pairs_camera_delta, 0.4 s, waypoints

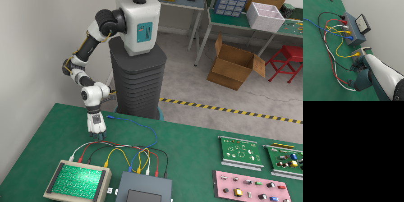R -265 172 810, -25 67 70, 45 72 -53, 29, tips 15 25 124, 24 69 126, 7 68 125, -10 40 66, -21 39 60. Base. Camera 870, 8 -62 -78

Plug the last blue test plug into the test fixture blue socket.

position x=-34 y=-100 z=+110 rotation rx=-3.5 ry=+12.8 rz=+16.1 grip=-1 thumb thumb_x=+0 thumb_y=+0 thumb_z=+0 index index_x=+0 index_y=+1 index_z=+0 middle middle_x=+0 middle_y=+0 middle_z=+0 ring ring_x=+0 ring_y=+0 ring_z=-1 little little_x=+0 little_y=+0 little_z=-1
